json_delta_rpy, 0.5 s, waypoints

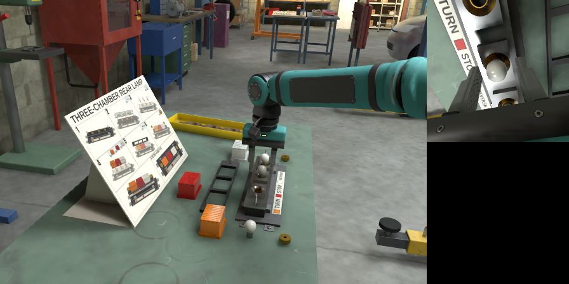R 288 -517 72, 0 0 -100, 92 -40 0, 44. Camera 604 386 546, -18 -90 -39, -98 18 3

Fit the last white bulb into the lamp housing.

{"arm": {"position": {"x": 0.4, "y": 2.5, "z": 22.1}, "rotation": {"roll": 0.1, "pitch": 0.0, "yaw": 0.0}}}
